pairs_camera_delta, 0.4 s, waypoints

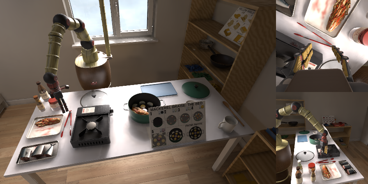R -590 121 1220, 0 78 63, -65 -48 59, 76. Base. Camera 1022, -1 -77 -63

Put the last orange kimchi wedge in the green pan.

position x=-152 y=+60 z=+29 rotation rx=+0.1 ry=+20.9 rz=+17.5 | base forward=+0 left=+0 turn_left=+0.0
